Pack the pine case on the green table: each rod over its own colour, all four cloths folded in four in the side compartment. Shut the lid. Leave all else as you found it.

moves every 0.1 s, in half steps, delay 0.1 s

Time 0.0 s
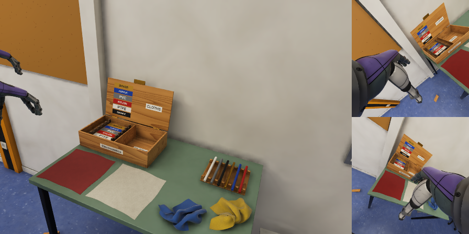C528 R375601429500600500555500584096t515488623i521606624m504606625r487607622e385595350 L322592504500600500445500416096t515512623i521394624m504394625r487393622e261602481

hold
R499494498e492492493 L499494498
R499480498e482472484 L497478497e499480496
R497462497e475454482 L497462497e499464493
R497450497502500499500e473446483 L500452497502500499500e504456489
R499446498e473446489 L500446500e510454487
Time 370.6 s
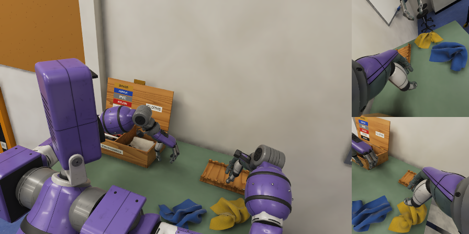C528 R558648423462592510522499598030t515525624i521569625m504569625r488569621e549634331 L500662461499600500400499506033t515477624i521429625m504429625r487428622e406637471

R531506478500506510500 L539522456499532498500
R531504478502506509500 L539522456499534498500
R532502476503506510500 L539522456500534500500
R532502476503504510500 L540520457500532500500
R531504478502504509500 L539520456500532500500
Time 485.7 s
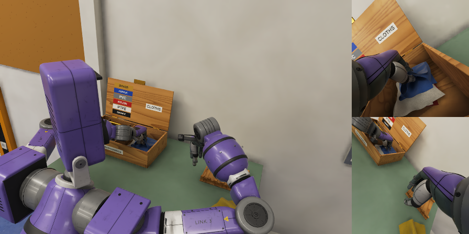C528 R527647445500600500500500600030t515524624i521569626m504569625r487570622e556628358 L469683527516592535463539416000t516461625i521448626m503449626r487453622e378640472

L500502500
hold
hold
L499502496t500492497i499504498m501500498r500495500
L498504494503500500500t500503498i500494499m500491499r500490500
Lt499511499i500488500m501491498r499482500
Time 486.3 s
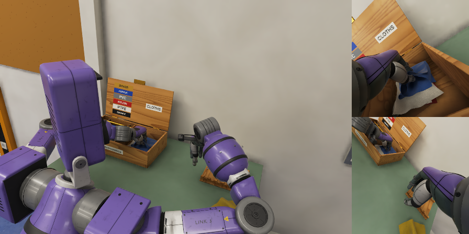C528 R527647445500600500500500600030t515524624i521569626m504569625r487570622e556628358 L468684526516592535463539416000t516460625i521447626m504448626r487451622e378640472

L499502498500500500500t499514499i500488499m500488499r500487500
Lt499511501i500490500m500491501r501492500
Lt500504500m500494501r501496500
Li500499500r500497500
hold
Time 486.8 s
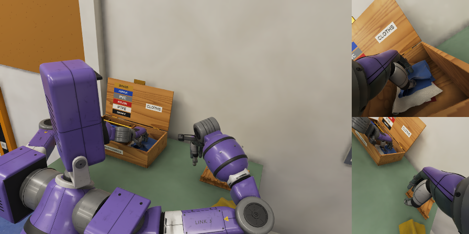C528 R527647445500600500500500600030t515524624i521569626m504569625r487570622e556628358 L468684526516592536463539416024t515473624i521433625m504434625r488435622e377641472

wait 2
L497496497t500502500i500498500m500498500r500498500
L497494493498500501500
L494490487
L493488482498500501500
L492486483496500501500
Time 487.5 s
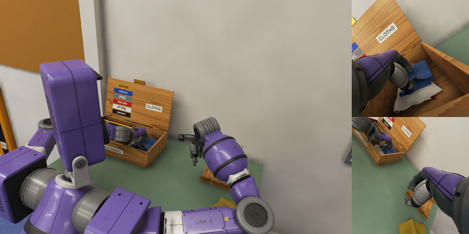C528 R527647445500600500500500600030t515524624i521569626m504569625r487570622e556628358 L467683524515592535463538415027t515474624i521432625m504432625r487431622e376640472

L492484483494500502500t500503500i500497500m500497500r500497500
L492478483493500503500
L493470482491500505500
L493464482489500506500
L491460482487500506500t500503500i500497500m500498500r500498500e499466498
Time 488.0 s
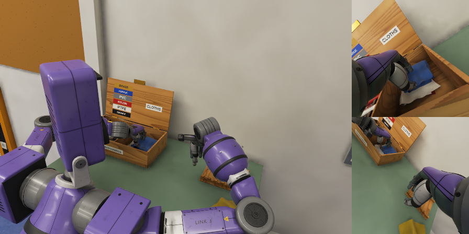C528 R527647445500600500500500600030t515524624i521569626m504569625r487570622e556628358 L465678520513594530462533413033t515477624i521429625m504429625r487429622e374637472

L487452477482500507500t500504500m500497500r500497500e495458497
L480446472481500508500i500497500m500497500
L476440468479500509500
L476442468479500509500
L480452472482500509500
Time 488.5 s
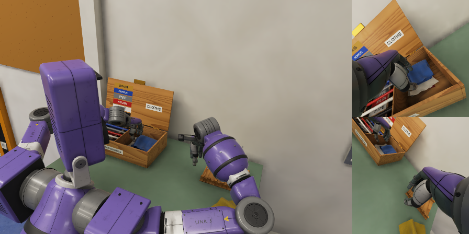C528 R527647445500600500500500600030t515524624i521569626m504569625r487570622e556628358 L461665512507599515460516410040t515481624i521426625m504426625r487426622e372627470

L485466481488500507500
L491480489493500503500
hold
hold
hold
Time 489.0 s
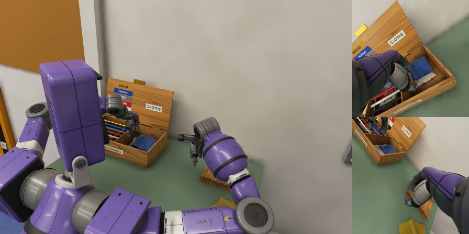C528 R527647445500600500500500600030t515524624i521569626m504569625r487570622e556628358 L457657507502600505460505409040t515481624i521426625m504426625r487425622e372622470

R507508497500508500500t500497500i500502500m500503500r500503500 L496498498498500494500t500497500i500503500m500503500r500503500
R519518492500516500500t500494500i500506500m500506500r500506500 L489496493494500489500t501495500m500502500
R530528489500524500500 L481492489492498483500t500498500i500502500m500502500
R537532486500530500500 L474490487491496479500t500496500i500503500m500502500e456506487
R540536483500534500500 L473490486488498476500t500501500i500501500m500501500e448510483
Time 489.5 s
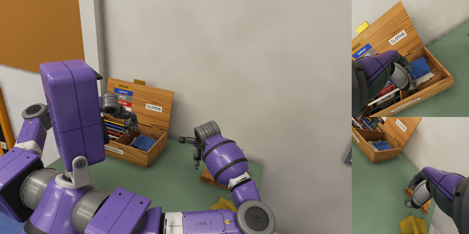C528 R531651444500600500511500599039t515520624i521574626m504574625r487575622e556629355 L455656506509600501461505408034t515477624i521428625m504428625r487428622e367624469

R540538483500534500500 L473490486488498476500e445510480
R542538485500534500500 L473492486487498477500i500499500e451514480
R542538485500534500500 L475490484487496477500
R540538483500536500500 L475490484488496476500
R542538482499536498500 L473492486487498474500
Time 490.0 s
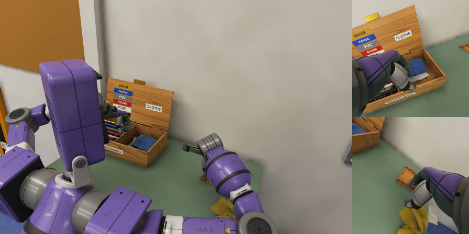C528 R542660439499600500541500591042t514519624i521575626m504575625r487576622e556632348 L449653501531595492464503407034t515478624i521429625m504429625r487428622e354627464

R542540485500534497500 L472492484487498474500
R540542486502532499500 L472492481489496473500
R534546485500528500500 L472492479487496472500
R530546486500524500500 L474494477488496469500
R524544491500518500500 L473496476488496469500
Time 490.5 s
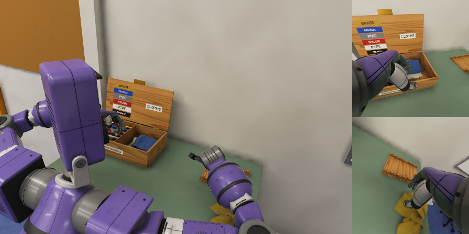C528 R552672435500600500567500574042t515519624i521575626m504575625r487576622e555635344 L442650496553583483468501405034t515478624i521429625m504429625r487428622e340632455

R518544493499514498500 L474496474489496468500
R513544494499510498500 L476496473488494466500
R511544494500508500500 L477500472488494466500
R509544495500506500500 L477500472489496468500
R509544495500506500500 L477500472491496469500
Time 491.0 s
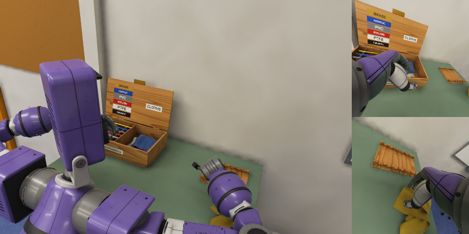C528 R557684433500600500576500565042t515519624i521575626m504575625r487576622e555638343 L437648489576561479473501404034t515478624i521429625m504429625r487428622e327635442

R507534497502506499500 L484500477493496475500
R507524497 L489500483495496481500
R504514499500502500500 L494500492497498490500
hold
hold
